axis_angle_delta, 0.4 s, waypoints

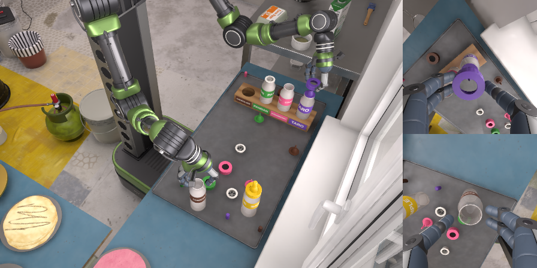R 551 -349 176, 0 0 -100, -86 -50 0, 52, tips 0 -35 145, 12 34 147, -12 34 146. L 676 228 231, -2 0 -100, 76 -64 -1, 44, tips 0 30 145, 12 -31 146, -12 -31 146. Base. Camera 885 -777 1137, -36 49 -79, 81 59 -1

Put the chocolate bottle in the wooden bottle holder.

right position: 0.0 0.0 -2.0; rotation: 0.50 0.27 -0.82 0.3; gripper: 3.8; thumb: 0.0 0.7 0.0; index: 0.0 -0.6 0.0; middle: 0.0 -0.5 0.0
left position: 0.0 0.0 -4.3; rotation: -0.64 0.75 0.18 0.6; gripper: 2.8; thumb: 0.0 -1.2 -0.2; index: 0.0 1.2 -0.2; middle: 0.0 1.1 -0.2
base: 0.0 0.0 0.0
